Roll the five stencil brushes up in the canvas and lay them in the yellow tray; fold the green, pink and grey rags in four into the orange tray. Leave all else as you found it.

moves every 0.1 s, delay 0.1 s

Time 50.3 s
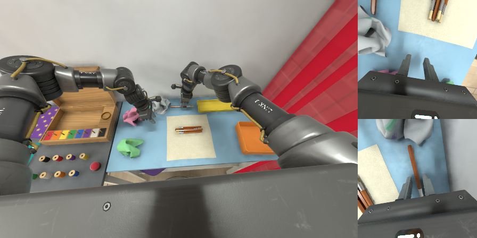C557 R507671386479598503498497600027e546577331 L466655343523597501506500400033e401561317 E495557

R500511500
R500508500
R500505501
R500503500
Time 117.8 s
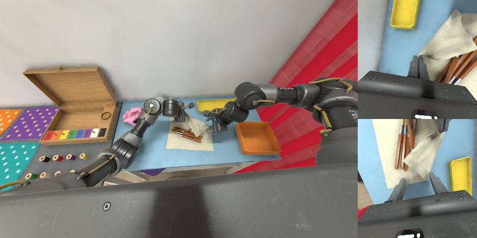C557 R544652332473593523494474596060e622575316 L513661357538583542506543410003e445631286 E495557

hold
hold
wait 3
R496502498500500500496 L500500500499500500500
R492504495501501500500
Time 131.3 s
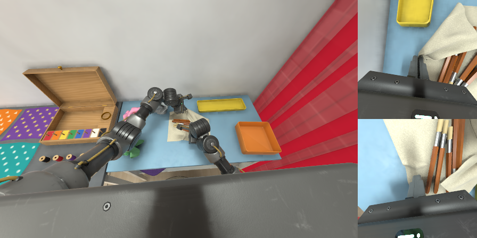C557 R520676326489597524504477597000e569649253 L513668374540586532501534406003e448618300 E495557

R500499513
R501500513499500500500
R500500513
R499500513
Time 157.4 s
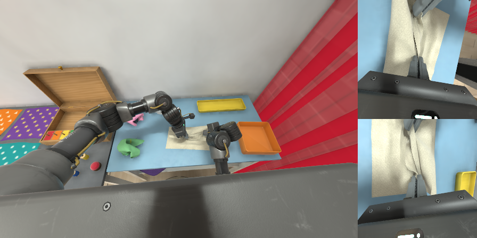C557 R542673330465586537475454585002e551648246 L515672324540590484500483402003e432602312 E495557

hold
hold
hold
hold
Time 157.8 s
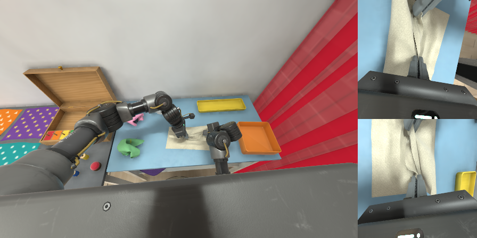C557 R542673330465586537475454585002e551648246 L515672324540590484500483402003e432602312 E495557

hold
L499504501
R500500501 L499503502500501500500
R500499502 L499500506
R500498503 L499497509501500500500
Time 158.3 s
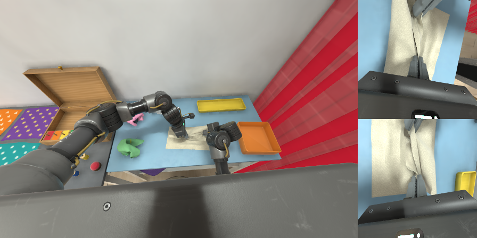C557 R542673330465586536475454585002e551648246 L515672324541590484499483401003e432602312 E495557

R500497504499500500500 L498494514502500500500
R500497505 L498492517503500500500
R499496506498500500500 L498492519503500500500
R499496507498500499500 L498493519504500500500
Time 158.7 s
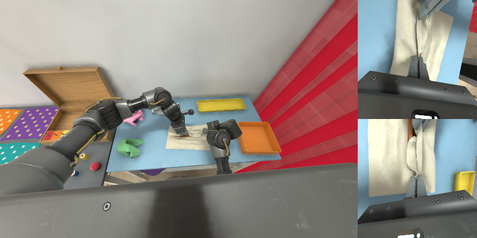C557 R542672332464586535475455586002e553648247 L515669330541590487499486401003e432599314 E495557

R500498508498500499500 L498496519504500500500
R500499509 L498499519505500500500
R499500510499500500500 L497501520505500500500
R499500509498500499500 L497504520506500500500
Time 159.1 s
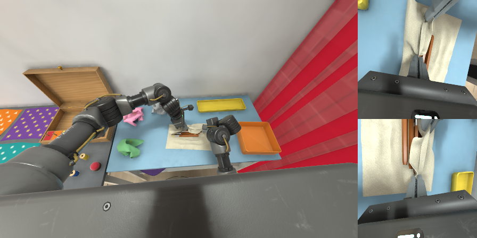C557 R541671336465588533475457587002e557648252 L514668338541591492499492400003e433596315 E495557

R499501508 L498505520506500500500
R500501507e503500510 L498506519505500500500
R500501506499500500500e502500508 L498506517503500500500
R501501504e502500506 L498505515
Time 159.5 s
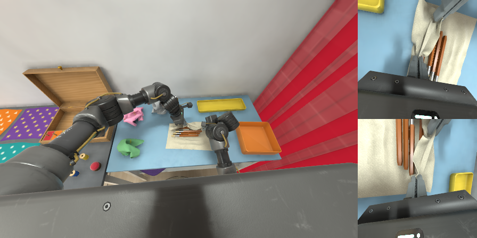C557 R541671339465588532474459587002e557648256 L513670346541591498499499400003e434595316 E495557

R501501502 L499503510
L499502505
hold
L498500501
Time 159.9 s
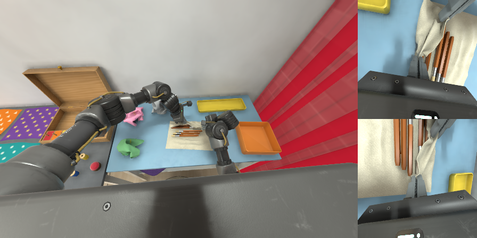C557 R541671340465588531474459588002e557647258 L513672350541591499498499400003e437595316 E495557

hold
hold
hold
hold
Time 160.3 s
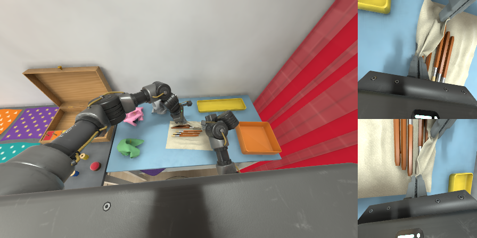C557 R541671340465588531474459588002e557647258 L513672350541591499498500400003e437595316 E495557

hold
R501499501 L498498500501500501500
R501498503 L498496501502500501500
R500494507 L497491502503499500500
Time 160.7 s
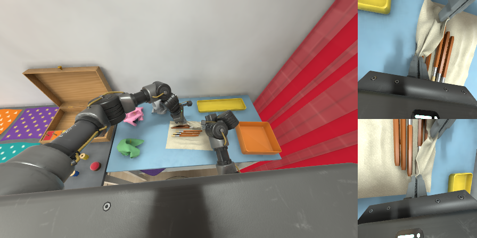C557 R540671340465588531474459588002e557647258 L513671350541591500498500400003e437594316 E495557

R498490511 L496486504505499500500
R497488514 L495483505506499500500
R496488516 L496483507507500500500
R496489519500501500500 L496489511508500500500
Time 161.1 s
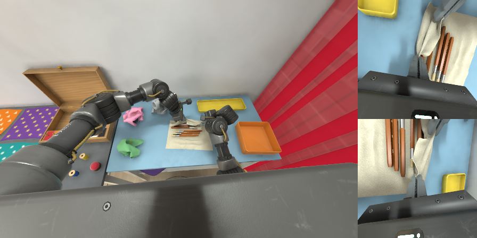C557 R539667345465589531474459588002e559647263 L512665352541591507499508400003e433593317 E495557

R496492521 L496495516510500500500
R496495522500502500500 L495502519510500500500
R496498522 L495507520510500500500
R496500522500502500500 L497511518509500500500
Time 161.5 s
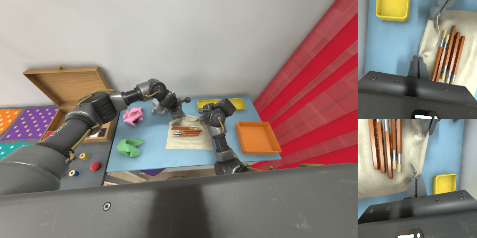C557 R538664354466589531476460588002e557644272 L510664359540590519499521402003e429592317 E495557

R497501522500503499500 L499514516508500500500
R499503519500503499500 L499515513507500500500
R500505516501503500500 L499514510506500500500
R500504511 L499509506504499500500
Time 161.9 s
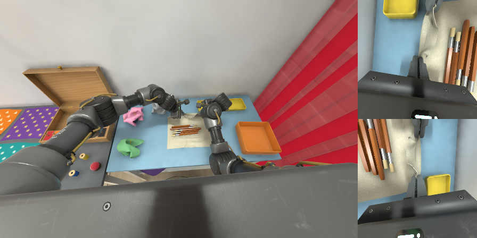C557 R537665363467589532479460589002e551640278 L509670365540587528499531405003e429596315 E495557

R500503506500502500500 L500505503503500499500
hold
R500500501 L501500500501500500500
hold
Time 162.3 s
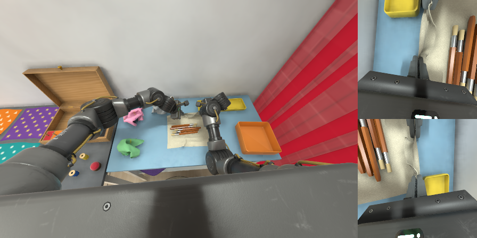C557 R537666365468589533481460590002e547639280 L509672367541586531499535406003e429598314 E495557

L500500500
hold
hold
hold
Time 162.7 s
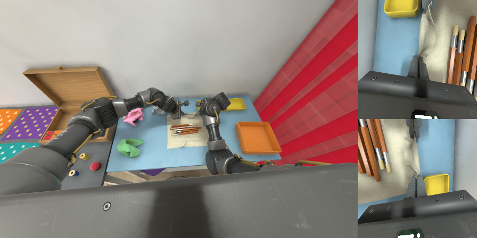C557 R537666365468589533481460590002e547639280 L509672367540586532499535406003e429598314 E495557

R500499499
hold
hold
hold
hold
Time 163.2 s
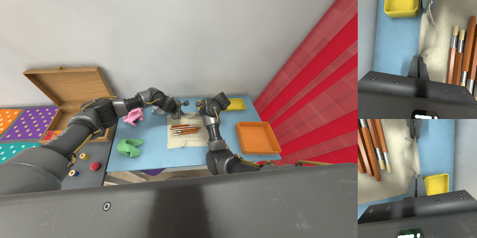C557 R537666365468589533481460590002e548639280 L509672367540586532499535406003e429598314 E495557

hold
L500499499500500500518
R500499499 L500497499
R500496499 L498495498501499500532
R501494498 L497492496502498500500e491497500
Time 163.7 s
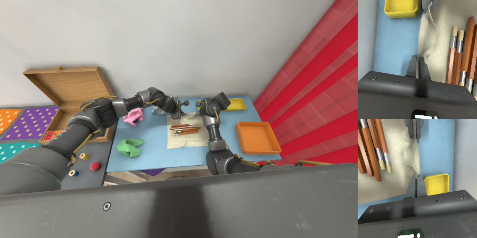C557 R537666365468589533481460590002e548639280 L509671366540586532499535406015e428597314 E495557

R501491497 L496490493504497500527e488497500
R502489497 L495488493505497500500
R502487497 L494491491504497501500
R502487496 L493496490504497501500
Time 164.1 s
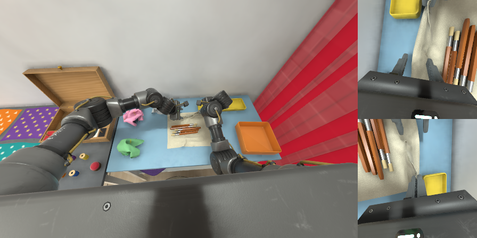C557 R537662364468589533481460590002e552640280 L507667364539584538503540409049e424597314 E495557

R502487496 L492500489504497502500
R502488496 L491502488504497502500
R501490497 L493501490504497502500
R501494498 L495501494
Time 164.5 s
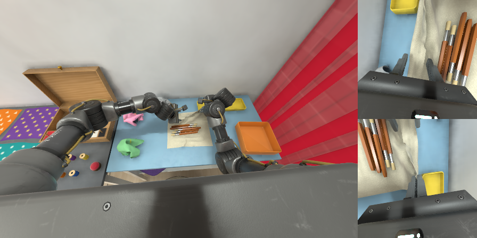C557 R538656362468589533481460590002e559640281 L504667359535582545506546411049e419598312 E495557

R501497499 L497501497501499500500
hold
hold
hold
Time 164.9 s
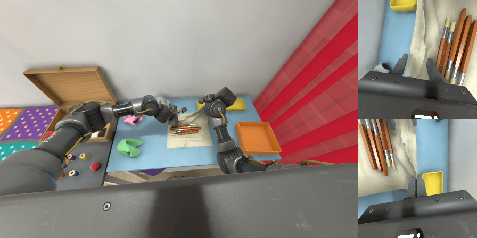C557 R538655362468589533481460590002e560640282 L503667358534582547507547412049e417600311 E495557

L502500500501500501500
L504499501501499502505
L507499502502498503500
L510498502503498504509
L513497502504498504500
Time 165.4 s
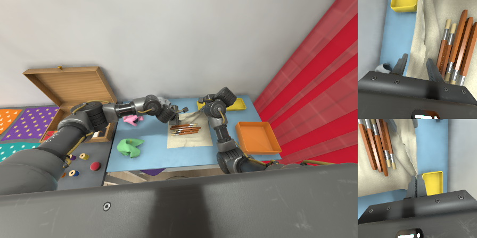C557 R538655362468589533481460590002e560640282 L504667358531582548507549413054e420599312 E495557

L513497502504497505503
L513498502504497506500
L514497502504497505504
L513498503504497505500
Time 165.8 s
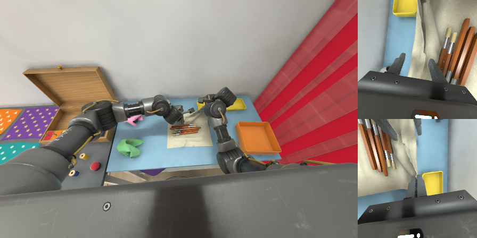C557 R538655362468589533481460590002e560640282 L510666359524581554507554416061e429600313 E495557

L512499503504497505500
L510503503504497505500
L509506504504497504497
L505507507504498502500
